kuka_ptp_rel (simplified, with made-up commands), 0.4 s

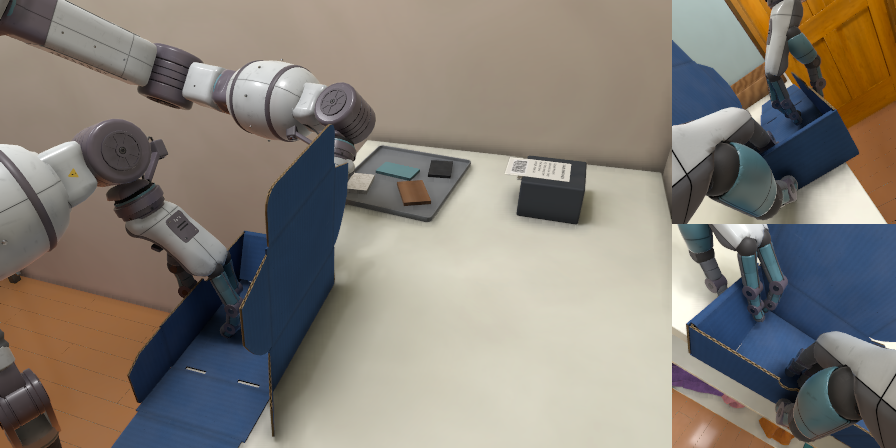R joints 80 -5 -90 94 38 -87 70, 472 353 839, -21 -11 -97, 86 45 -24, 43, tips 26 65 147, 30 130 153, 4 126 155. L joints 5 52 20 93 101 -77 -74, 501 551 832, 10 -18 -98, -48 85 -21, 37, tips 31 -61 148, 30 -119 157, 6 -118 155. Torso joints 497. Base. Camera 1113 106 1370, -65 54 -53, 66 75 -5

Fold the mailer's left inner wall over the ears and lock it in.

R: GRIP(27.5)
L: GRIP(36.6)
L: SET_thumb({thumb_x -0.1, thumb_y 0.1, thumb_z 1.4})
L: SET_middle({middle_x 0.0, middle_y -2.4, middle_z -1.2})
